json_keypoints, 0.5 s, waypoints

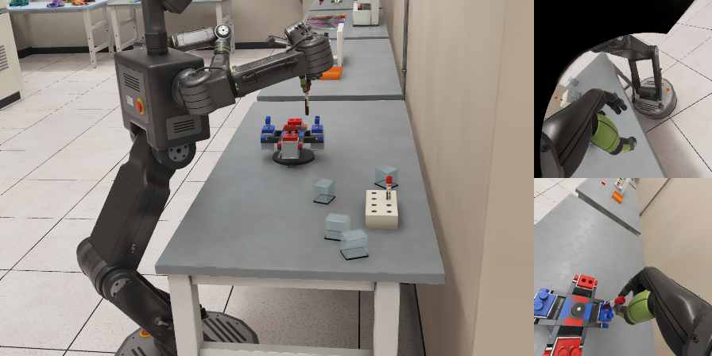R 534 -14 1102, -1 -1 -100, 86 51 -1, 3, tips 16 34 124, 16 59 125, 6 45 62, -10 43 56, -22 42 50. L 386 361 1045, 0 0 -100, 67 74 0, 55, tips 15 -12 124, 24 -81 125, 6 -82 126, -10 -40 66, -22 -39 59. Base. Camera -639 -1641 1606, 48 79 -38, 84 -54 -5
{"right": {"points": [534.6, -13.7, 1222.0, 523.7, -20.5, 1102.1, 543.7, -8.4, 1101.9], "thumb": [15.8, 33.6, 124.0], "index": [16.0, 58.9, 125.2], "middle": [6.5, 44.9, 62.2], "ring": [-9.8, 42.7, 55.5], "little": [-21.8, 41.7, 50.5]}, "left": {"points": [386.3, 361.2, 1164.5, 411.6, 388.4, 1044.4, 361.3, 332.9, 1044.6], "thumb": [15.2, -11.7, 124.4], "index": [23.9, -81.4, 125.4], "middle": [5.9, -81.8, 125.7], "ring": [-10.0, -40.1, 66.0], "little": [-21.7, -39.3, 59.3]}, "base": [0.0, 0.0, 0.000]}

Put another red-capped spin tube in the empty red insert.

{"right": {"points": [554.9, 70.3, 1199.8, 546.2, 64.7, 1079.8, 562.8, 75.9, 1079.8], "thumb": [17.9, 46.6, 120.0], "index": [17.2, 46.9, 121.3], "middle": [6.5, 44.9, 62.1], "ring": [-10.1, 42.1, 56.1], "little": [-21.4, 41.7, 50.5]}, "left": {"points": [386.4, 361.4, 1164.2, 411.6, 388.7, 1044.1, 361.2, 333.0, 1044.3], "thumb": [14.5, -11.0, 124.4], "index": [23.9, -82.0, 125.4], "middle": [5.9, -82.3, 125.8], "ring": [-10.1, -40.1, 65.9], "little": [-21.5, -39.6, 59.0]}}
